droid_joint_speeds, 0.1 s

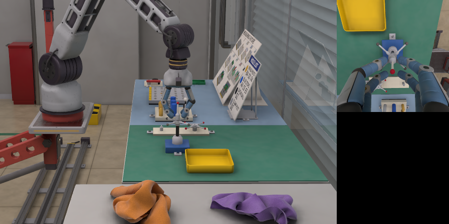R joints 39 27 98 0 55 141, 720 -351 1003, 0 0 -100, -100 0 0, 22, tips 19 -19 147, 18 19 147, -18 18 147, -18 -19 147. Torso joints 399. Camera 639 -2116 1534, 3 96 -29, 100 -3 1

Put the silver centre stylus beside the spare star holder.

[-0.01, 0.03, -0.04, -0.02, 0.01, 0.45, 0.82, 0.000, 0.000, 0.000, 0.000, 0.000, 0.000, 0.000, 0.000, 0.000, 0.000, 0.000, 0.000, 0.000]
